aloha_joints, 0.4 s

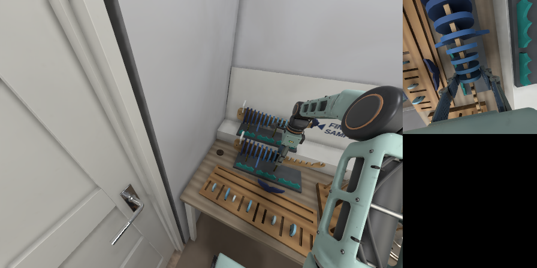R joints 6 42 12 81 -9 58 -81, 609 23 133, 0 0 -100, 100 0 0, 59. Torso joints 353. Base. Camera -4 173 699, 69 34 -64, 44 -90 0
[0.098, 0.742, 0.211, 1.406, -0.165, 1.011, -1.422, 0.43, 0.353, 0.000, 0.000, 0.000]

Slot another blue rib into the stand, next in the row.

[0.099, 0.735, 0.213, 1.403, -0.163, 1.020, -1.423, 0.49, 0.353, 0.000, 0.000, 0.000]
